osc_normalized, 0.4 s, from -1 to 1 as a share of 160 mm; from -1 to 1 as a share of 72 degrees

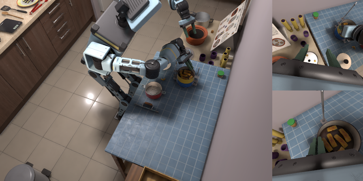R 591 68 101, 65 -23 -72, -33 -95 0, 4. L 509 295 206, 50 -34 -79, -58 -82 -1, 60. Base. Camera 764 -1016 1376, -30 49 -82, 91 41 -9

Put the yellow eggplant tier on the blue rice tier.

[0.001, 0.000, -0.007, 0.005, 0.000, 0.000, 0.62, 0.000, 0.000, 0.000, 0.000, 0.000, 0.000, -0.09, 0.000, 0.000, 0.000]
